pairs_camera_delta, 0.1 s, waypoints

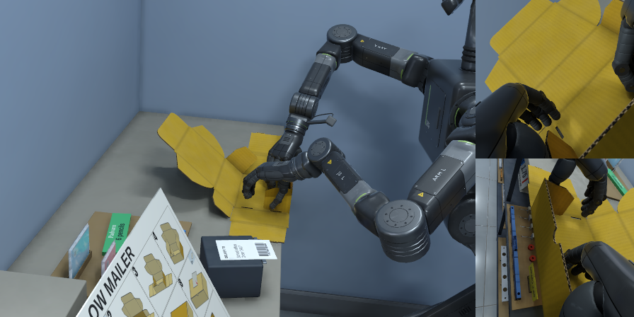R 146 65 1663, 5 94 33, -63 29 -73, 93, tips 15 -4 124, 21 102 125, 4 105 125, -13 103 122, -28 99 105. L 63 101 1514, -33 83 46, 85 47 -24, 49, tips 14 -14 124, 21 -78 125, 4 -77 125, -12 -78 122, -27 -80 109. Base. Camera 1502, 8 -93 -37

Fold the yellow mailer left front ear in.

R: position x=+3 y=+7 z=+5 rotation rx=+1.5 ry=+0.7 rz=-1.6 thumb thumb_x=+0 thumb_y=+0 thumb_z=+0 index index_x=+0 index_y=+0 index_z=+0 middle middle_x=+0 middle_y=-3 middle_z=+2 ring ring_x=+0 ring_y=+0 ring_z=+0 little little_x=-1 little_y=+3 little_z=-2 | L: position x=-7 y=-4 z=+22 rotation rx=-3.3 ry=+0.4 rz=-8.4 grip=-1 thumb thumb_x=+1 thumb_y=+0 thumb_z=+0 index index_x=+0 index_y=+0 index_z=+0 middle middle_x=+0 middle_y=-1 middle_z=-1 ring ring_x=+0 ring_y=+0 ring_z=+0 little little_x=+0 little_y=+0 little_z=+0 | base forward=+0 left=-1 turn_left=+0.0
